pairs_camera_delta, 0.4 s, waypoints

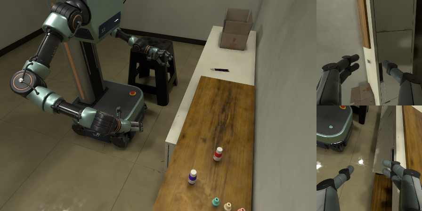R -121 111 983, 35 20 92, 93 -18 -31, 66, tips 0 -45 146, 12 39 147, -12 39 147. L 72 -301 1427, 86 50 -13, -19 53 83, 54, tips 0 40 146, 12 -31 147, -12 -31 147. Camera 1240, 0 -73 -68

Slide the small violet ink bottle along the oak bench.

R: position x=+47 y=+26 z=-47 rotation rx=+10.5 ry=+18.6 rz=+12.7 grip=-6 thumb thumb_x=+0 thumb_y=+7 thumb_z=+0 index index_x=+0 index_y=-3 index_z=+0 middle middle_x=+0 middle_y=-3 middle_z=+0 | L: position x=+36 y=+3 z=-29 rotation rx=+32.2 ry=+12.6 rz=+0.1 grip=-11 thumb thumb_x=+0 thumb_y=-10 thumb_z=-1 index index_x=+0 index_y=+4 index_z=-1 middle middle_x=+0 middle_y=+4 middle_z=-1
